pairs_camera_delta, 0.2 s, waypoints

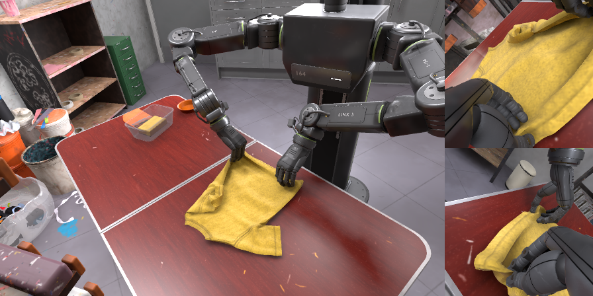R 49 27 926, 5 77 63, 81 34 -48, 0, tips 13 36 105, 19 43 106, 3 40 106, -10 38 102, -24 40 91. L 192 93 850, 9 80 60, 78 -43 46, 15, tips 13 -26 104, 18 -53 105, 4 -53 105, -10 -49 102, -23 -51 92. Base. Camera 619, -10 -79 -60

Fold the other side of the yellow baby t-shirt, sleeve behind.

R: position x=+10 y=+0 z=-10 rotation rx=+2.5 ry=-1.4 rz=+3.1 grip=+1 thumb thumb_x=+6 thumb_y=+38 thumb_z=-26 index index_x=-5 index_y=-24 index_z=-14 middle middle_x=+1 middle_y=-13 middle_z=-8 ring ring_x=+0 ring_y=+0 ring_z=+0 little little_x=+0 little_y=+0 little_z=+0 | L: position x=+0 y=+1 z=+1 rotation rx=+0.1 ry=+0.0 rz=+0.0 grip=+1 thumb thumb_x=+0 thumb_y=+1 thumb_z=+0 index index_x=+0 index_y=-1 index_z=+0 middle middle_x=+0 middle_y=+0 middle_z=+0 ring ring_x=+0 ring_y=+0 ring_z=+0 little little_x=+0 little_y=+0 little_z=+0
